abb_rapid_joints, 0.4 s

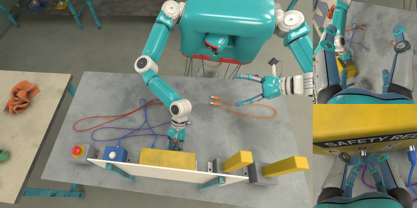R joints 68 27 -53 72 -144 72 9, 672 -124 50, 63 2 -78, -54 -72 -45, 5, tips 0 -5 117, 4 0 116, 0 13 121, -16 0 121. L joints 64 43 -22 99 -68 87 -126, 437 94 273, -14 -79 -59, -98 20 -3, 126, tips 0 73 123, 73 0 123, 0 -73 123, -73 0 123. Torso joints 406. Base. Camera 875 -99 860, -45 -18 -87, -25 97 -7
T_ROB_R: MoveAbsJ [67.8,26.6,-53.5,71.8,-144.1,71.8,8.6], vmax, fine, tool0;
T_ROB_R: g_MoveTo 4.5;
T_ROB_R: Set_thumb [0.0,-5.4,116.8];
T_ROB_R: Set_index [4.1,0.0,116.3];
T_ROB_R: Set_middle [0.0,12.6,120.7];
T_ROB_R: Set_ring [-15.8,0.0,120.7];
T_ROB_L: MoveAbsJ [63.7,43.1,-22.4,98.8,-68.4,86.9,-126.4], vmax, fine, tool0;
T_ROB_L: g_MoveTo 126.1;
T_ROB_L: Set_thumb [0.0,72.7,123.1];
T_ROB_L: Set_index [72.8,0.0,123.1];
T_ROB_L: Set_middle [0.0,-72.8,123.1];
T_ROB_L: Set_ring [-72.8,0.0,123.1];
Set_torso [406.2];
Set_base [0.0,0.0,0.0];

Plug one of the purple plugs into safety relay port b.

T_ROB_R: MoveAbsJ [68.4,25.6,-53.6,69.3,-144.4,70.3,8.0], vmax, fine, tool0;
T_ROB_R: g_MoveTo 0.0;
T_ROB_R: Set_thumb [0.0,9.3,105.3];
T_ROB_R: Set_index [-19.5,0.0,94.9];
T_ROB_R: Set_middle [0.0,-19.7,92.7];
T_ROB_R: Set_ring [19.0,0.0,92.9];
T_ROB_L: MoveAbsJ [63.7,43.0,-22.5,98.3,-68.4,87.0,-126.7], vmax, fine, tool0;
